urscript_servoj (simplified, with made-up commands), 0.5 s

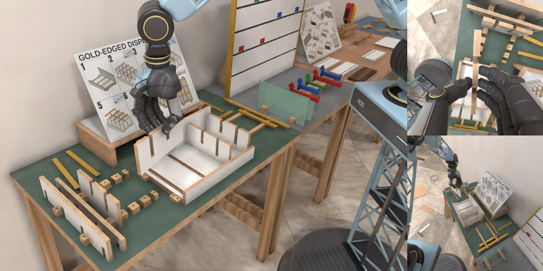R joints 2 36 0 94 -2 50 41, 764 -33 259, -1 -3 -100, 75 -66 1, 6, tips 0 -16 176, 30 13 178, 0 14 178, -30 14 178. Torso joints 587. Base. Camera 794 799 768, -15 -82 -55, -99 15 3
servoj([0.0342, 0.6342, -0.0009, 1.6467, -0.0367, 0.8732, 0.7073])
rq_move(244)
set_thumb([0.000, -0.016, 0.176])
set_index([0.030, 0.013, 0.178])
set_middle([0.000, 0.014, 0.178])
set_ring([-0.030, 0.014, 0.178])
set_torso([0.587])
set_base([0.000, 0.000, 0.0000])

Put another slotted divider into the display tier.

servoj([0.2294, 0.5693, 0.1552, 1.7767, -0.1688, 0.8272, 0.0238])
rq_move(255)
set_thumb([0.000, 0.002, 0.167])
set_index([0.030, 0.003, 0.173])
set_middle([0.000, 0.005, 0.174])
set_ring([-0.030, 0.004, 0.174])
